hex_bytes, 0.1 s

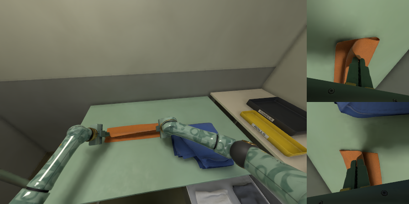R 44 575 432, -19 83 52, 10 55 -83, 2. L -300 575 394, 24 80 56, -12 -54 83, 2. Base. Head -8 38. Camera 1427, 0 62 79, 100 0 0

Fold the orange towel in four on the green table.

7FE7BE7DB7EE8097FCF7F7F38417D481C8017F8F7D800800800800800
